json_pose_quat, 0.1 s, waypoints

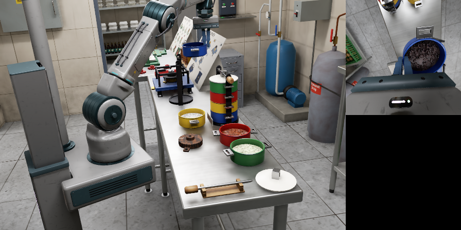R 628 242 277, 1 0 -100, -86 51 -1, 4. Base. Camera -201 -1028 568, 41 83 -38, 88 -47 -7
{"arm": {"position": [0.628, 0.242, 0.277], "rotation": [0.003, -0.497, 0.868, -0.001], "gripper": 0.004}, "base": [0.000, 0.000, 0.000]}

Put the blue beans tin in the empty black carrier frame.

{"arm": {"position": [0.602, 0.279, 0.287], "rotation": [0.002, -0.497, 0.868, 0.000], "gripper": 0.000}, "base": [0.001, 0.000, 0.000]}
